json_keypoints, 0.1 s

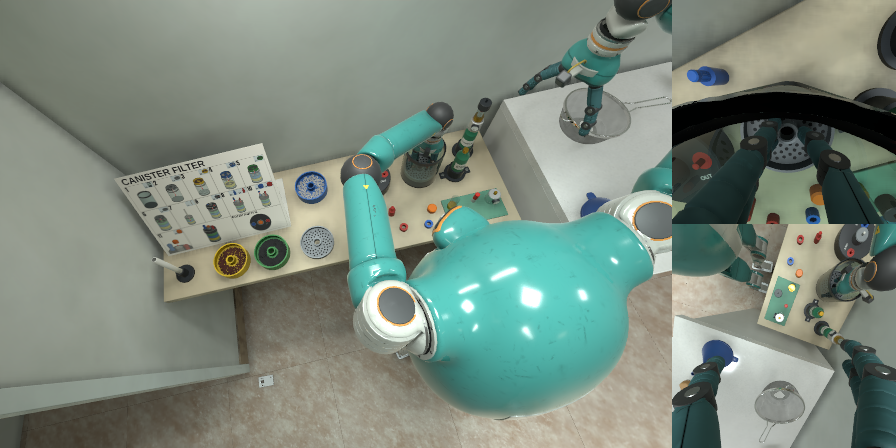R 306 -256 416, 0 1 -100, 96 29 0, 126, tips 0 -75 146, 12 74 147, -12 74 147. L 471 -86 57, 4 4 -100, -54 -84 -6, 19, tips 0 24 155, 12 -11 156, -12 -13 156. Base. Camera -12 295 988, 38 -5 -93, -32 -94 -8
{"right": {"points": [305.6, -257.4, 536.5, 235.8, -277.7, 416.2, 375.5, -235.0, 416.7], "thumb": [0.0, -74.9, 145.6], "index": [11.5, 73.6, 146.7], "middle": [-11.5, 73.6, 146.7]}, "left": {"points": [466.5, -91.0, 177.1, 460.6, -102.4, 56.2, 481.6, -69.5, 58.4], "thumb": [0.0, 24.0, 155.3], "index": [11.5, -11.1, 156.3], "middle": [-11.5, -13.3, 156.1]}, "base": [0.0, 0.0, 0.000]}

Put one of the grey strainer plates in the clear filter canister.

{"left": {"points": [466.6, -90.9, 177.3, 459.7, -104.0, 56.3, 482.7, -67.8, 58.6], "thumb": [0.0, 30.2, 155.3], "index": [11.5, -12.4, 156.4], "middle": [-11.5, -12.3, 156.1]}}
